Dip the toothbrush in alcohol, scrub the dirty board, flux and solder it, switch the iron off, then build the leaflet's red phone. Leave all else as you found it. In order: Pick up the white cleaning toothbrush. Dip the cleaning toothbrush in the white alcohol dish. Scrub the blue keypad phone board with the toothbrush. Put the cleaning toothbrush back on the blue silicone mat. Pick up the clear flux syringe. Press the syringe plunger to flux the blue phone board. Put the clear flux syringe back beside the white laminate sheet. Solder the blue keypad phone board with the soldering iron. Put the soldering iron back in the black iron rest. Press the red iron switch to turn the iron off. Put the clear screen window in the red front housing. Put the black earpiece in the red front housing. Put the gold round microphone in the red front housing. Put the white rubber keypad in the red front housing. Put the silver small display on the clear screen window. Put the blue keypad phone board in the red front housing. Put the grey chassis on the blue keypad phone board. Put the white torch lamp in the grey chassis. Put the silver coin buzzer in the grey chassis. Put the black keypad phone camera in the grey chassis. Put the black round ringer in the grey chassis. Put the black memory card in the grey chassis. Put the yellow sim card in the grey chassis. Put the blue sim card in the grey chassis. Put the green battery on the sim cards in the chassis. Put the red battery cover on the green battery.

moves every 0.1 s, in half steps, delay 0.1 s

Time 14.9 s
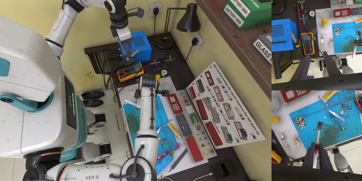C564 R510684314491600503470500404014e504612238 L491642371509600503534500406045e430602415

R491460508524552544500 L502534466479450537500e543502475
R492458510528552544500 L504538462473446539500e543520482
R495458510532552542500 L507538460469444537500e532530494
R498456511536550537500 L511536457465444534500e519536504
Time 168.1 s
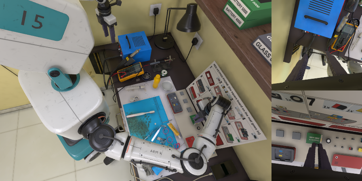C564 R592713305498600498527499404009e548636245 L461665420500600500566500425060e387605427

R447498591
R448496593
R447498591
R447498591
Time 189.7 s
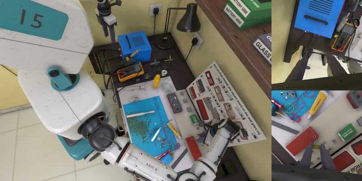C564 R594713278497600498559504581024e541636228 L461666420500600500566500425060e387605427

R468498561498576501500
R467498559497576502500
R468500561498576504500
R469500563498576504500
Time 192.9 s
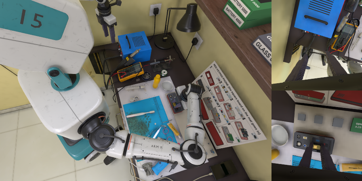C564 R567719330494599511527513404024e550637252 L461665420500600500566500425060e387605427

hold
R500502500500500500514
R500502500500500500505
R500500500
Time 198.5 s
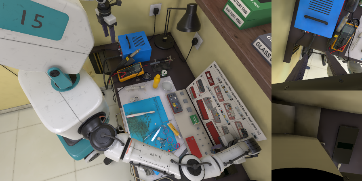C564 R617720260500600499527499404024e547639240 L461666420500600500566500425060e387605427

R497502499509500470500
R497502499509500470500
R498500501509500470500
R496500500509500470500
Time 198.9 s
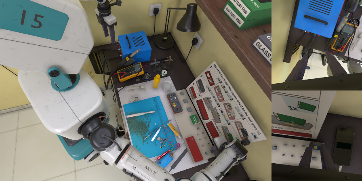C564 R616720260522597505527498404024e539637223 L461666420500600500566500425060e387605427

R497500499509500470500
R497500499509500470500
R497498499509500470500
R496498498509500470500
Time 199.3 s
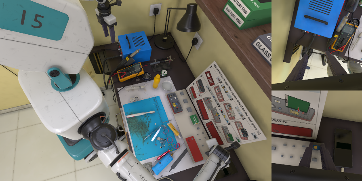C564 R616720260544589511526499403024e530636212 L461666420500600500566500425060e387605427

R497500499509498473500
R496502500506498477500
R496506500503500486500
R498508501
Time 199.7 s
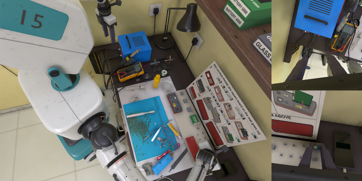C564 R615720260560579516527499404024e523634205 L461666420500600500566500425060e387605427

R500506500500500500500
R500502500500500500514
R500500500500500500508
hold
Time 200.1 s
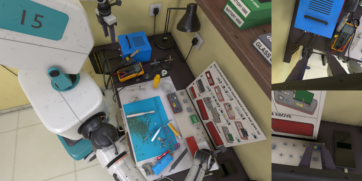C564 R615721260561578516526499404025e523634205 L461666420500600500566500425060e387605427

hold
hold
hold
hold
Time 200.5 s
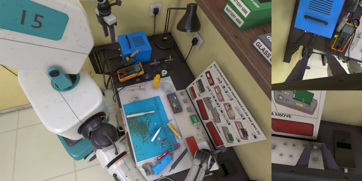C564 R615721260561578516526499404032e523634205 L461666420500600500566500425060e387605427

R499502498498500508500
R499502498496500517500
R500502500494500523500
R500502500493500526500
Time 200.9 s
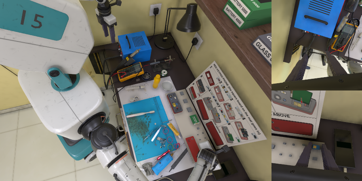C564 R615722259554583514526500404032e524635206 L461665420500600500566500425060e387605427

R498500501492500529500
R497500499492500529500
R497500499492500529500
R497502499492500529500
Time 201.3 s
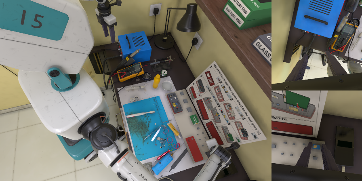C564 R614722259535593510527500404032e530636212 L461666420500600500566500425060e387605427

R497500499491500527500e539500546
R499498498491500527500
R499496498491500527500
R496500498491500530500
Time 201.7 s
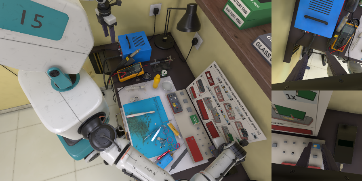C564 R614721259515599504527500404032e538637222 L461665420500600500566500425060e387605427

R497500499492500524500
R498498501495500518500
R499498498497500509500
R500500500
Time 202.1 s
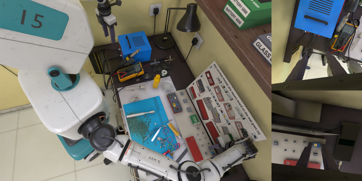C564 R613721259498600500527500404032e545638235 L461666420500600500566500425060e387605427

hold
hold
R500504500500502500500
R500506500
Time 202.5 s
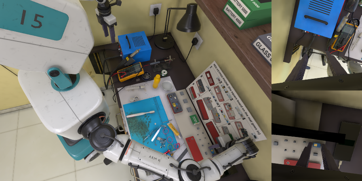C564 R613721259497600499527500404032e545638236 L461666420500600500566500425060e387605427

hold
R500502500
R500500500500500500489
hold
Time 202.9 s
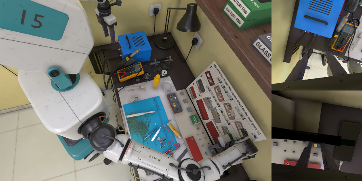C564 R613722259497600499526500404032e545639237 L461666420500600500566500425060e387605427

hold
hold
hold
hold
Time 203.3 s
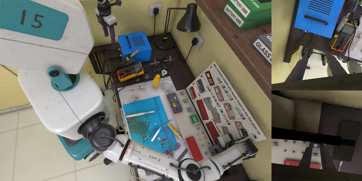C564 R613722259497600499526500404024e545639237 L461666420500600500566500425060e387605427

hold
hold
R500486500
R498470504
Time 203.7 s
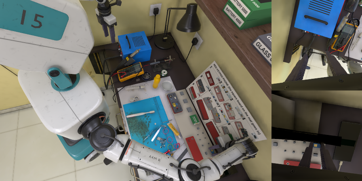C564 R613722259497600499526500404024e545639237 L461666420500600500566500425060e387605427

R488460522
R474460548501500502500
R460476571504500502500
R449492587506500501500
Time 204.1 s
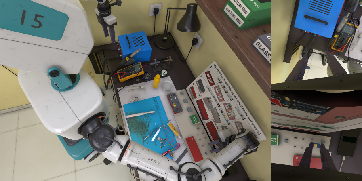C564 R609714267497600500526501404024e545636234 L461665420500600500566500425060e387605427

R444498594506500501500e503494501
R443500596504500502500e505492511
R445498595505500504500
R445500595507500503500
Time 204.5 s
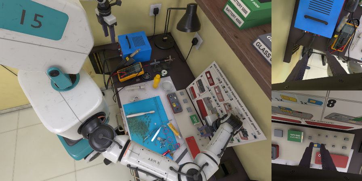C564 R597713287496600503526504404024e544635234 L461665420500600500566500425060e387605427

R445500595507500503500
R442500595507500503500
R442498595e513500539
R444498594506500501500e514498543
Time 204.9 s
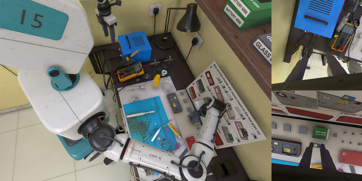C564 R585713307495600507526508404024e547636240 L461666420500600500566500425060e387605427

R447498594506500501500e512496545
R449502590507500503500
R457512570
R470524546
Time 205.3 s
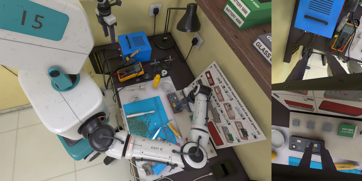C564 R573713327494599510526512404024e549635250 L461666420500600500566500425060e387605427

R485528521503500501500
R497524507
R500514500
hold
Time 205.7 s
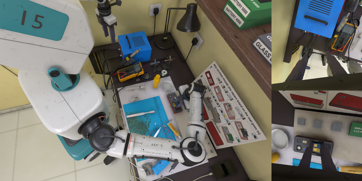C564 R571719331494599511526513404024e550638254 L461665420500600500566500425060e387605427

hold
hold
hold
R502498499500498500500
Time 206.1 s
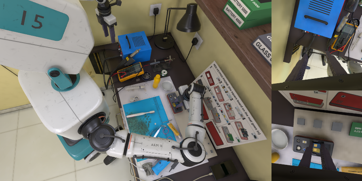C564 R570719331494599512526513404024e550638254 L461666420500600500566500425060e387605427

hold
hold
hold
R501500502500500500505
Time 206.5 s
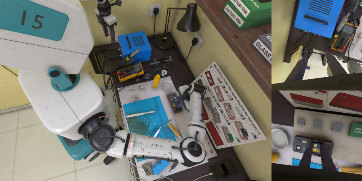C564 R571719331494599512527513404024e550638254 L461666420500600500566500425060e387605427

hold
hold
hold
hold
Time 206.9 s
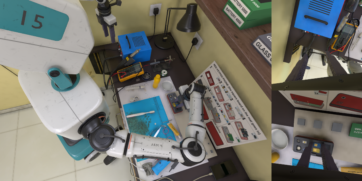C564 R571719331494599512527513404029e550638254 L461666420500600500566500425060e387605427

hold
hold
hold
hold
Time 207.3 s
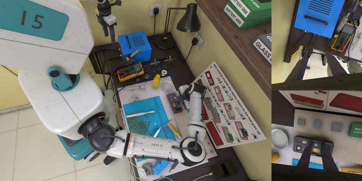C564 R571719331494599512527513404029e550638254 L461666420500600500566500425060e387605427

hold
R501486497
R509472492500500500540
R534472468494500499500
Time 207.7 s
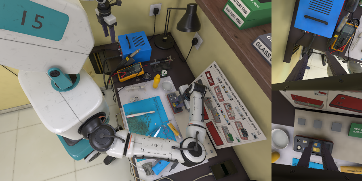C564 R571717331494599512527513404029e550638254 L461666420500600500566500425060e387605427

R559484443492500498500
R573494429491500497500e499490487
R579498423489500498500e498488489
R577500424488500496500
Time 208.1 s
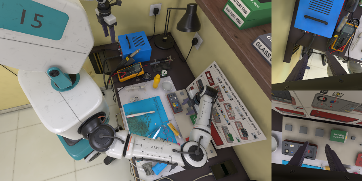C564 R584713319495600506527507404067e549636251 L461665420500600500566500425060e387605427

R570504431489500498500
R547512455493500497500
R521524477496500498500
R507518493
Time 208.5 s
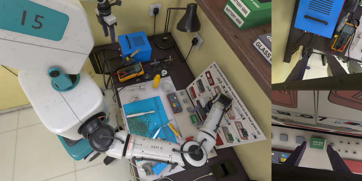C564 R596715306496600500527501404069e549636251 L461665420500600500566500425060e387605427

R502506499
hold
hold
hold
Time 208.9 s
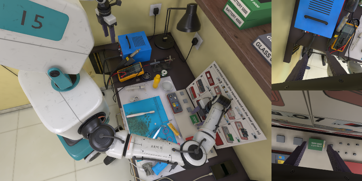C564 R597717306497600499527500404069e550637251 L461665420500600500566500425060e387605427

R500510500
R498518501
R498520501
R498518501
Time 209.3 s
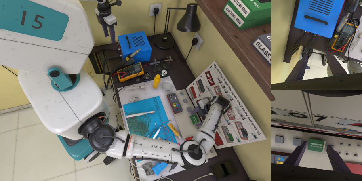C564 R597719306497600499527500404069e549637252 L461666420500600500566500425060e387605427

hold
hold
R500500500500500500487
hold
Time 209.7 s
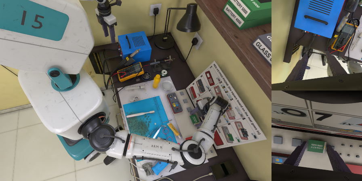C564 R597721306497600499527500404069e549638252 L461666420500600500566500425060e387605427

hold
hold
hold
hold
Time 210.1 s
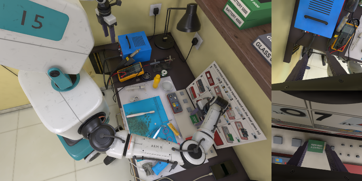C564 R597721306497600499527500404059e549638252 L461666420500600500566500425060e387605427

R500500500500500500497
hold
hold
R500486500
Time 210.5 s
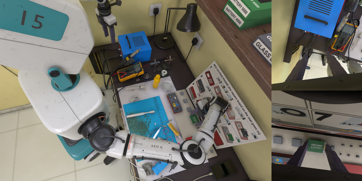C564 R597721306497600499527500404059e549638252 L461666420500600500566500425060e387605427

R501470502500496500500
R496462505500478500500
R488466510500458500500
R483478514499442498500e498482494
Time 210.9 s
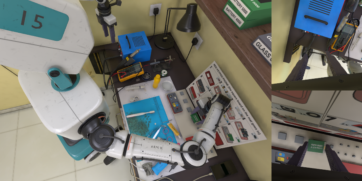C564 R596715307497600499538500407059e549637251 L461666420500600500566500425060e387605427

R479490516501432497500
R479498519502426499500
R479500519501426502500
R479500519500426500500
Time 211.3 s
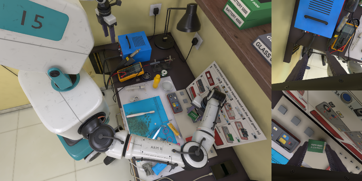C564 R592713311499600499579500439059e549635250 L461665420500600500566500425060e387605427

R479498519502426499500
R479498519503424501500e501496502
R479498519503424501500e500494500
R477498520502426499500e500496500
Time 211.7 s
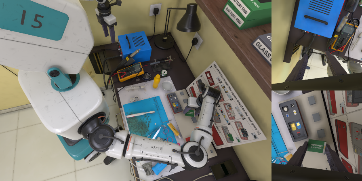C564 R587713315500600499600500491059e549635251 L461665420500600500566500425060e387605427

R476498518502426499500e500500500
R479498519501426502500e500500504
R479498519501426502500e500498504
R477498520501426502500
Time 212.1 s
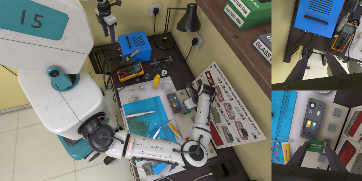C564 R582712319500600500589500546059e550634251 L461666420500600500566500425060e387605427

R477498520501424502500
R476500518501424502500
R476500518501426502500
R478498517501426502500
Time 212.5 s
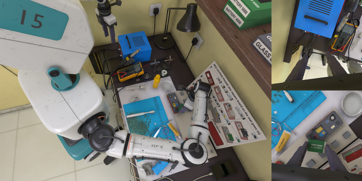C564 R577712323498600501550500587059e550635253 L461666420500600500566500425060e387605427

R479498519501426502500e501494509
R479498519501426502500
R479500519501428502500
R482512512501444502500
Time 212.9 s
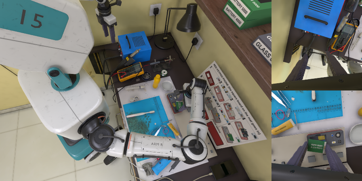C564 R572712327497600500496500600059e550634256 L461665420500600500566500425060e387605427

R488524508500464500500
R493528504500482500500
R498524501
R502512499
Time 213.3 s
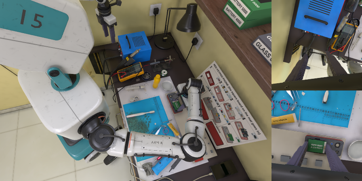C564 R570717328497600499472500596059e550637258 L461666420500600500566500425060e387605427

hold
hold
hold
hold
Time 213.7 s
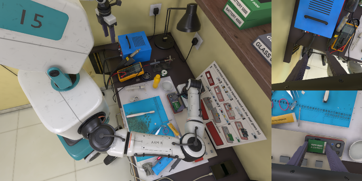C564 R570718328497600499473500596059e550637258 L461666420500600500566500425060e387605427

R500502500
hold
R500500500500500500514
R500500500500500500505
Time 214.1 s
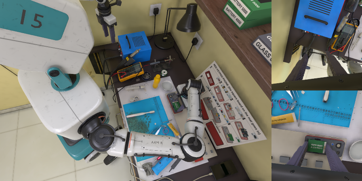C564 R570718328497600499473500596059e550637258 L461666420500600500566500425060e387605427

hold
hold
hold
hold
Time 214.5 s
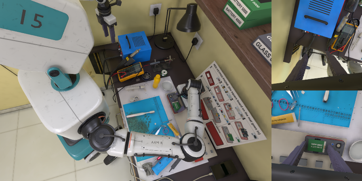C564 R570718328497600499473500596066e550637258 L461666420500600500566500425060e387605427

hold
hold
hold
hold
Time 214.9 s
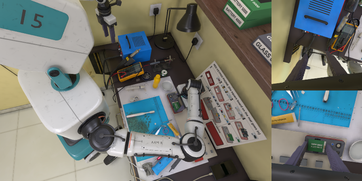C564 R570718328497600499473500596064e550637258 L461666420500600500566500425060e387605427

R500486496500502500503
R503476486500508500500
R513478458499530498500
R523488428499550498500e490488437
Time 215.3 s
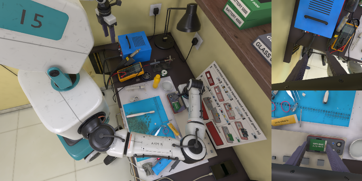C564 R570715326497600500478500598064e550636256 L461666420500600500566500425060e387605427

R527494409499562498503e484490424
R527498402497568499496e480496425
R528502399497570499500e476498425
R529502401498570501500e473496429
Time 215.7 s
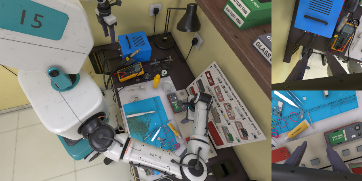C564 R576713306498600500526501597067e547635241 L461665420500600500566500425060e387605427

R527500402498568501506
R527500402497568499500
R528500399497568499500
R529500401496568500500
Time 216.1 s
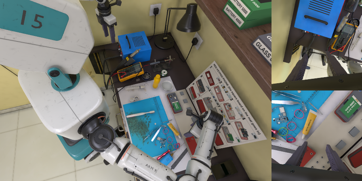C564 R582714284498600500571501570063e540634226 L461665420500600500566500425060e387605427

R527502406496566500500
R524504415497558499500
R514514444498538501500
R504522473498518501500
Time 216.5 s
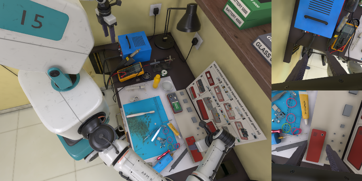C564 R588714265497600500595503531063e534635217 L461665420500600500566500425060e387605427

R503516493
R502506499
hold
hold
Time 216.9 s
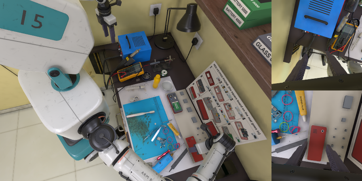C564 R588717263497600499596503527063e534635216 L461666420500600500566500425060e387605427

hold
R500508500
R497518499
R497520499
